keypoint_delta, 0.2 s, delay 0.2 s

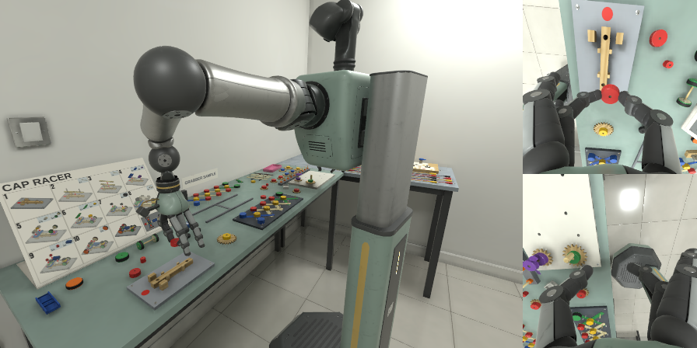R 365 347 1331, -1 100 0, 83 1 -55, 51, tips 0 -35 145, 23 100 131, 0 33 147, -23 102 129. L -248 360 611, 2 100 -2, -83 3 55, 22, tips 0 21 143, 23 -77 145, 0 -19 145, -23 -81 144. Base. Camera 460, 0 27 96, 100 1 0

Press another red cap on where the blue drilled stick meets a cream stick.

R500501501496499502504499497t500500499i500502498m500500500r500499501 L553501582515500492490500509t500464479i500500500m500549464r500501500 B500500500
